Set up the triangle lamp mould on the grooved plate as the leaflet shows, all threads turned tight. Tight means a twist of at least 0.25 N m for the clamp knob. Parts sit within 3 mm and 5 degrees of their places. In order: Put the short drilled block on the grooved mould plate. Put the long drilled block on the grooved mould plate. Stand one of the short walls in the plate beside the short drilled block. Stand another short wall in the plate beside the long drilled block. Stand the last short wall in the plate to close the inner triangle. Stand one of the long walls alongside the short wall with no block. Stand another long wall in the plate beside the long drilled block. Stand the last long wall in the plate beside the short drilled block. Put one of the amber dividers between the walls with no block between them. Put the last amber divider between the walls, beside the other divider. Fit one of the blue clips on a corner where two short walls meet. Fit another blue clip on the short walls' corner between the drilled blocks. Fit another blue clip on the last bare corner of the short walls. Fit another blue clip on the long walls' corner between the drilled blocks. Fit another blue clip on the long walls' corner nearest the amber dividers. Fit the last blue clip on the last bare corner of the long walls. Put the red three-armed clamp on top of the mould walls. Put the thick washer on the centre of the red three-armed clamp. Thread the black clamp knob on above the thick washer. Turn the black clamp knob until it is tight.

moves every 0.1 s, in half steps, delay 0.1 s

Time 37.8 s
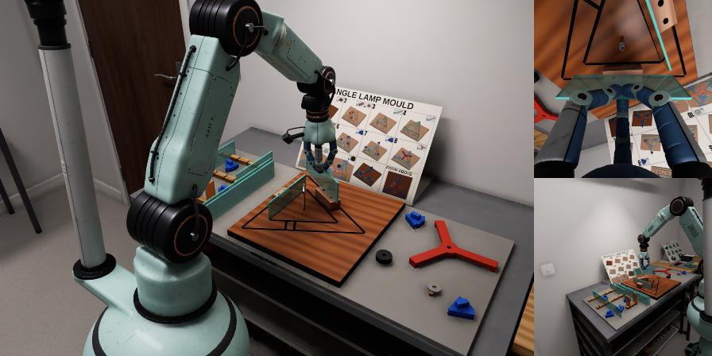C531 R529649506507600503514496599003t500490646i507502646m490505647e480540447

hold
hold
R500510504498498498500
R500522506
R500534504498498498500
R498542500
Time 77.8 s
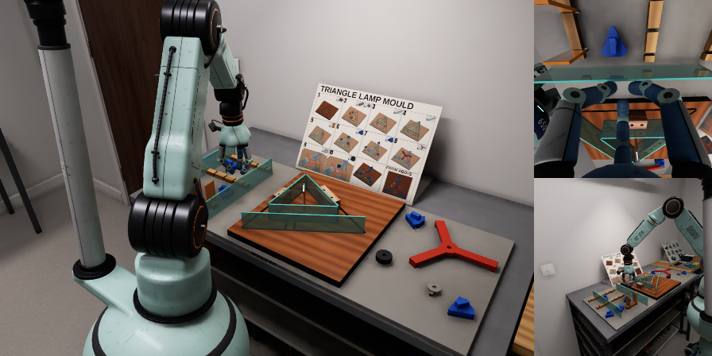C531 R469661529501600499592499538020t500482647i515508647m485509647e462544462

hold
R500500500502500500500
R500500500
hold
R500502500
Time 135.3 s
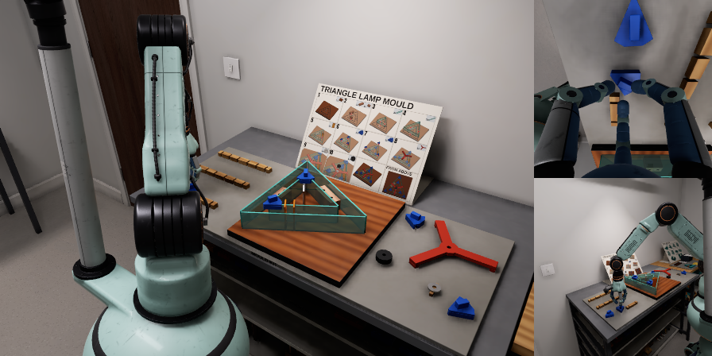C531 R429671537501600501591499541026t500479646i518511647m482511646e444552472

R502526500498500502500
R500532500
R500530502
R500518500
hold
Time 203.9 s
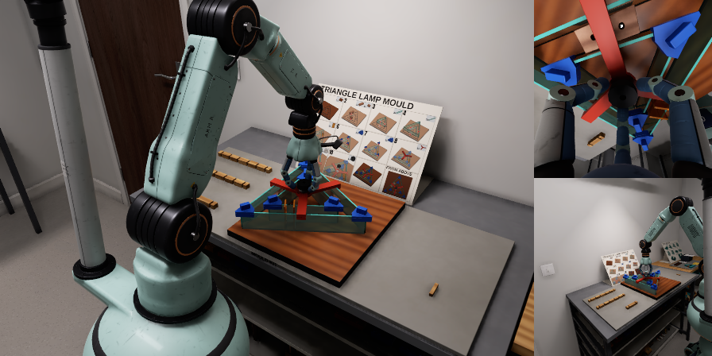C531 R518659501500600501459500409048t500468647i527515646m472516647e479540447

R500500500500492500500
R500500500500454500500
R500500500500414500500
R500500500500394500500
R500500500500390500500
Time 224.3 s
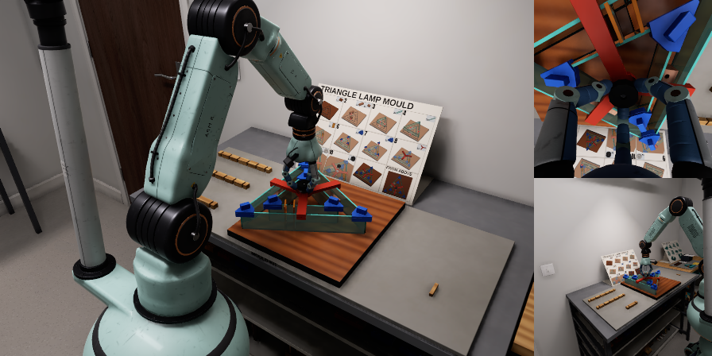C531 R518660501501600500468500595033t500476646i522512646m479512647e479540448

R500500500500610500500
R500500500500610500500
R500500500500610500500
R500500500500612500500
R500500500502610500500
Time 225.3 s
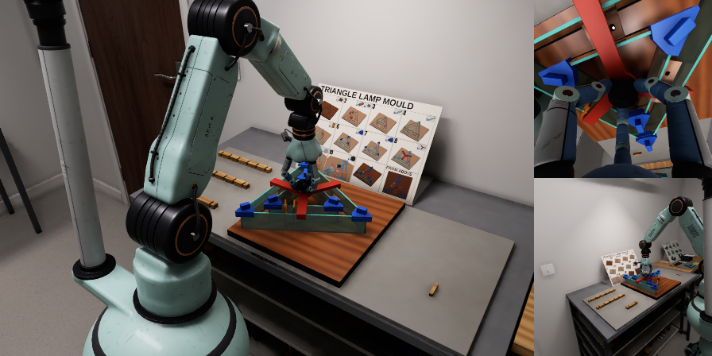C531 R518660501500600500599500484033t500476646i521512646m478512647e479540448

R502500500500610500500
R502500500500610500500
R502500500500610500500
R502500500500612500500
R502500500500610500500
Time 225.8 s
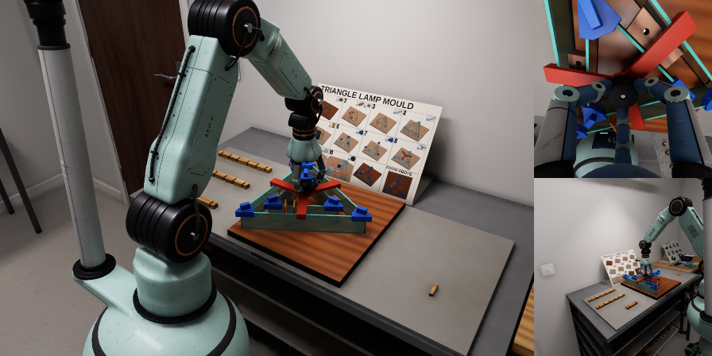C531 R518660501500600500537500407033t500476646i521512646m478512647e479541448

R502500500500610498500
R502500500500604498500t500507498i492496497m508494497
R500500500500566500500t500502499i497499499m503498499
Rt500499500i501500500m499500500
Rt500497500i503501500m497502500
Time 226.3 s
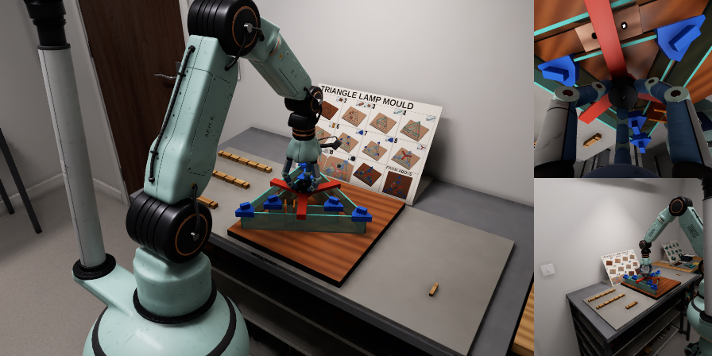C531 R518660501500600500459500409035t500475646i522513646m477512647e479540448

Rt500495500i504502500m496502500
Rt500493500i505503500m495503500
Rt500495500m497503500
Rt500498500
R500500500500494500500
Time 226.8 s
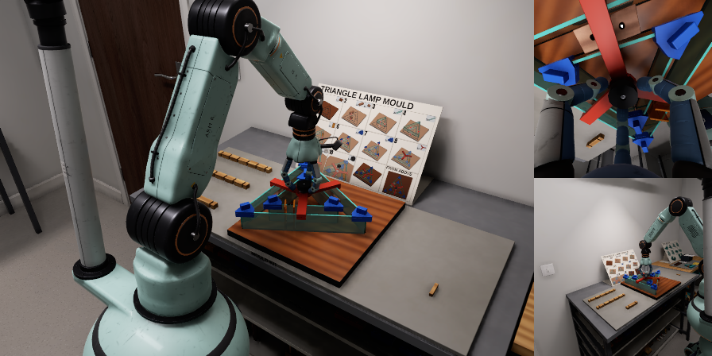C531 R518660501500600500459500409048t500468646i527515647m472516647e479540448

R500500500500456500500
R500500500500414500500
R500500500500394500500
R500500500500390500500
R500500500500390500500
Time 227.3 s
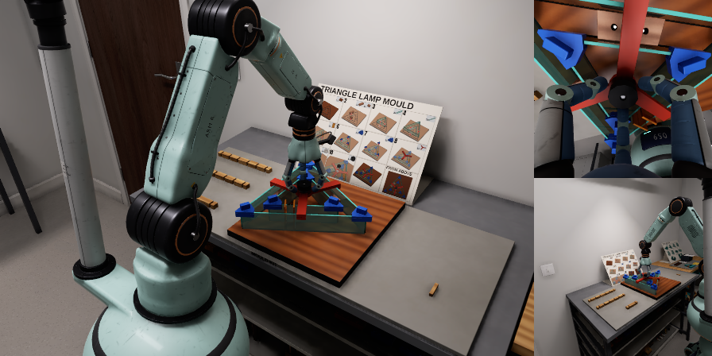C531 R518660501500600500531500405048t500468646i528516647m472516647e479540448

R500500500500390500500
R500500500500390500500
R500500500500390500500
R500500500500390500500
R500500500500390500500
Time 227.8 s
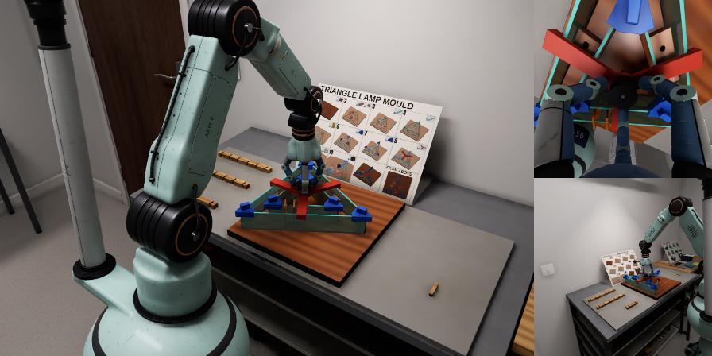C531 R518660501501600500598499478048t500468646i528516647m472516647e479540448

R500500500500390500500
R502500500500390500500
R502500500500392500500
R500500500500390500500
R500500500500390500500
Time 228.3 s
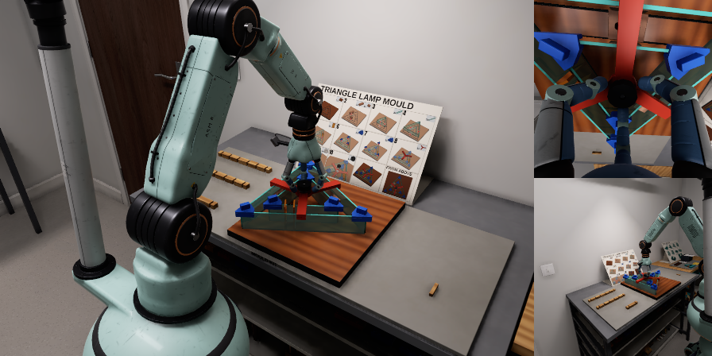C531 R518660501501600500577499564048t500468646i528516647m472516647e479540448

R500500500500390500500
R500500500500390500500
R500500500498390500500
R500500500498390500500
R500500500500390500500
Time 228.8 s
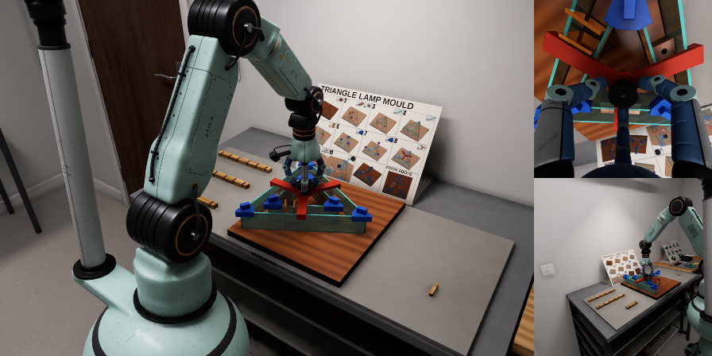C531 R518660501500600500484500599048t500468646i528516647m472516647e479540448

R500500500500390500500
R500500500500390500500
R500500500500390500500
R500500500500392500500
R500500500500390500500
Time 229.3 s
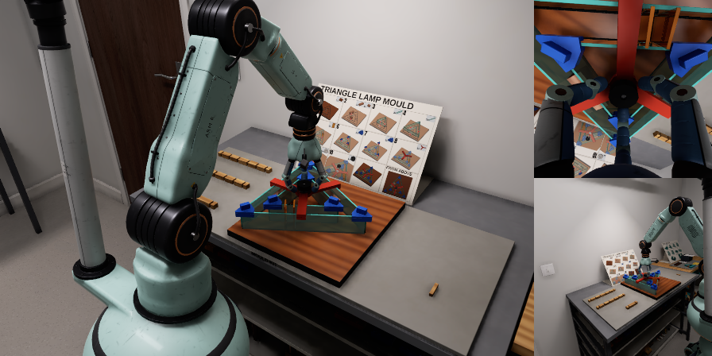C531 R518660501500600500407500538048t500468646i528516647m472516647e479541448

R500500500500390500500
R500500500500390500500
R500500500500398500500t500505500i496498500m505497500
R500500500500436500500
R500500500502476500500t500505500i496498500m505497500
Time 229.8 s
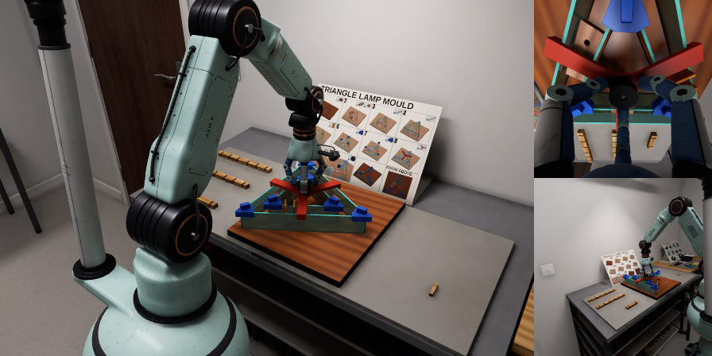C531 R518660501500600500416500445044t500470646i526515647m474515647e479541448

Rt500505500i496498500m505497500
Rt500505500i496498500m505497500
Rt500505500i499500500m501499499
R500500500t500501499i497499499m504498498
Rt500504498i493496497m508495496
Rt500507497i489493495m513492495
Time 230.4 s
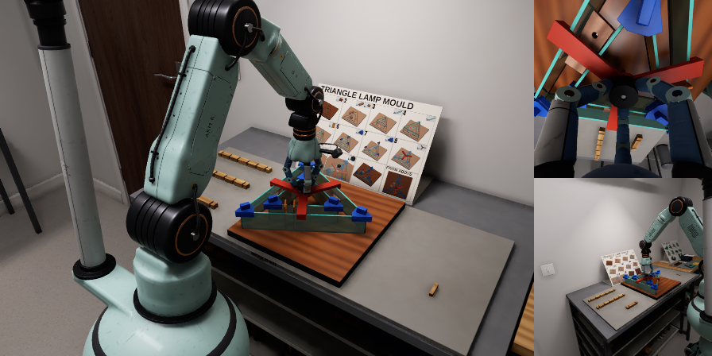C531 R518660501500600501419500441035t500476646i523513647m478513647e479540448

Rt500508497i488493495m513492495
Rt500508497
Rm512493495
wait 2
R500498500500546500500t500513494i483491492m517490491
R500498500500590500500t500516492i479488489m522487488
R500500500498606500500t500517493
R500498500498606500500i478488489m521486488
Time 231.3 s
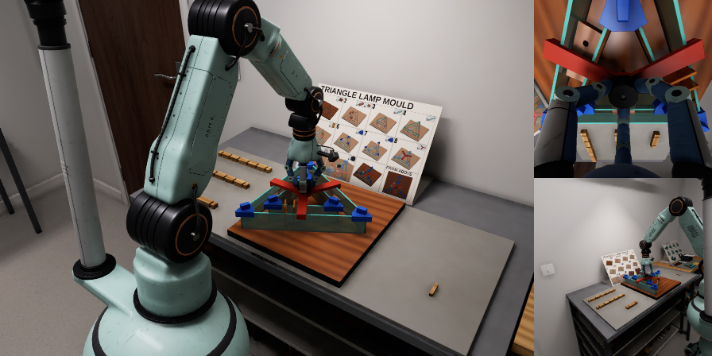C531 R518660501500600501402500480033t500477646i522512646m480513646e479540448

R500498498500608500500t500516493
R500498498500608500500
R500498500500608500500
R500498500500608500500
R500498500500610500500
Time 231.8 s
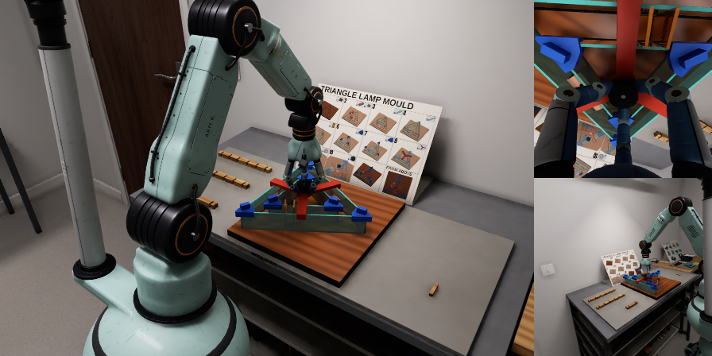C531 R518660501500600500430500572032t500477646i522512646m480513646e479540448

R500498500500608500500
R500498500500606500500
R500498500500606500500
R500498500500608500500i478489489m520485489
R500498500502608500500
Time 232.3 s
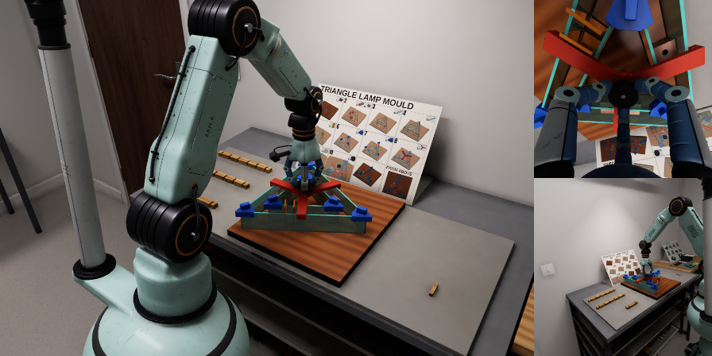C531 R518660501501600500523500597032t500477646i522512646m480513646e479541448

R500498500502608500500
R500500500500608500500
R500500502500610500500i476492489m517483489
R500498502500610500500
R500498502500610500500i475494488m515481489
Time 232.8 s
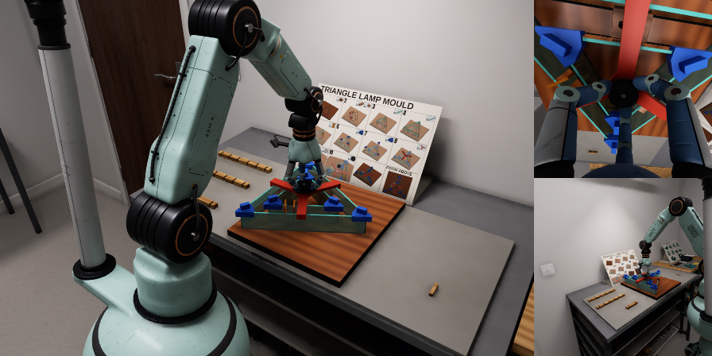C531 R518660501500600500597500522032t500476646i523511646m481513646e479541448

R500500502502608500500
R500500502502608500500
R500498502500610500500
R502498502500610500500
R502500502500602500500i476495489m516480489
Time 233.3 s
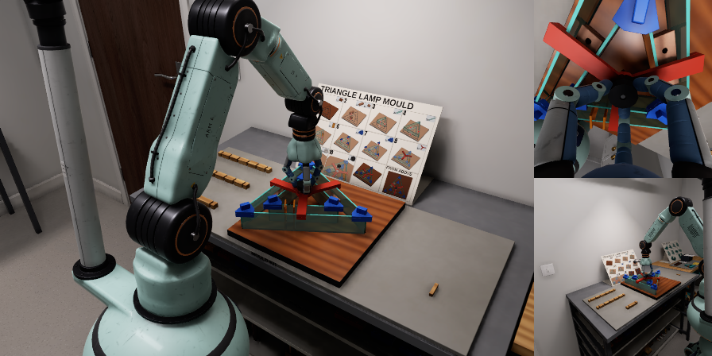C531 R518660501500600500572500430032t500476646i524509646m482515646e479541448

R502498502500564498500i475496489m514478489
R504498502500526498500i473498489m512476489
Ri472499489m511475489
Ri471500489m510474489
Rt500513495i478497492m511481492
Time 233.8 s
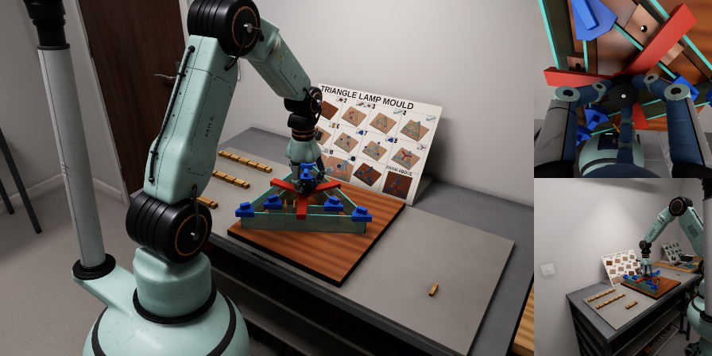C531 R517660501500600500550500414033t500476646i525508646m484516646e479540448

Rt500505498i493500498m504494498
Rt500499500i501500500m499501500
Rt500497500i503502500m497501500
Rt500495500i504503500m496501500
Rt500492500i505506500m490501500
Rt500492500i502506501m489501500
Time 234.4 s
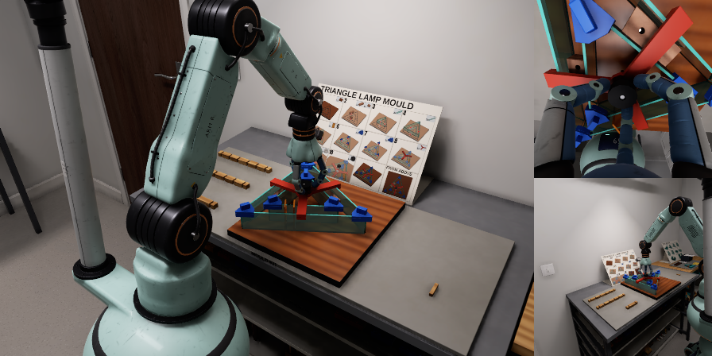C531 R518660501501600500549500413044t500470647i529510646m479519647e479540448

Rt500496500i501505500m491499500
Ri499504500m497498500
R500488500t500501500
R500472500
R498450500
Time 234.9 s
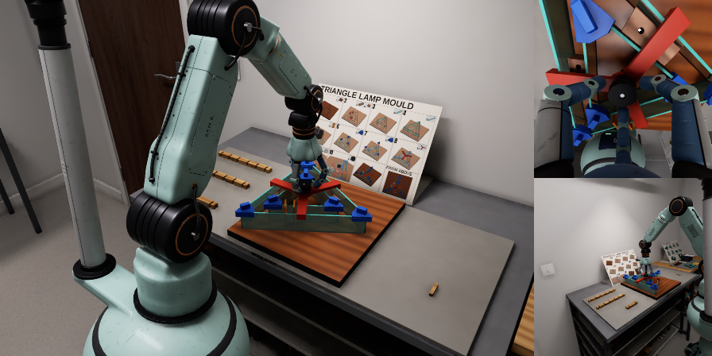C531 R518657501501600500549500413051t500466647i529516646m471517647e478539447

R494432500
R482418501
R464416501
R434434503
R407456503
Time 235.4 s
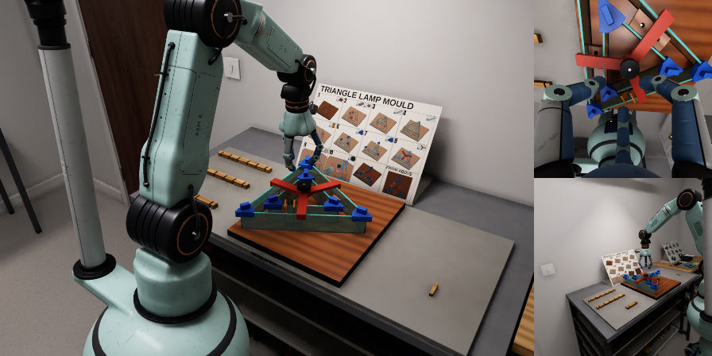C531 R510637502501600500549500413051t500466647i529517646m471517647e469533437

R391478503
R385492503
R394500501
R409502503500500504500
R438502503
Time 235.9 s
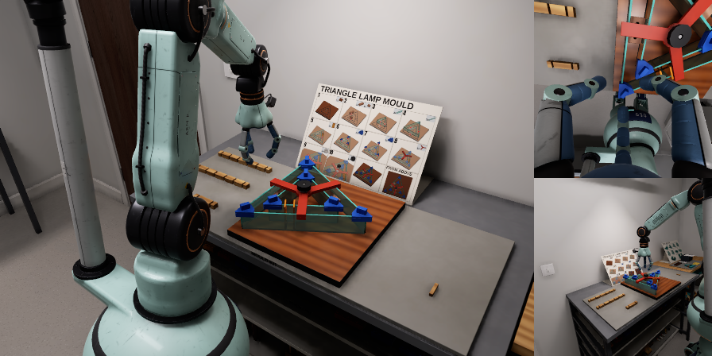C531 R482634502501600500549500413051t500466647i529517646m471517647e460529429

R462502501
R482500501
R494500500
hold
hold
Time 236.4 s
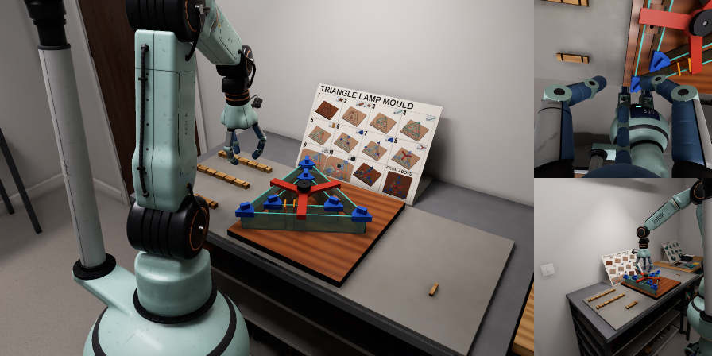C531 R477635502500600500549500413051t500466647i529517646m471517647e459529428

hold
hold
hold
hold
hold
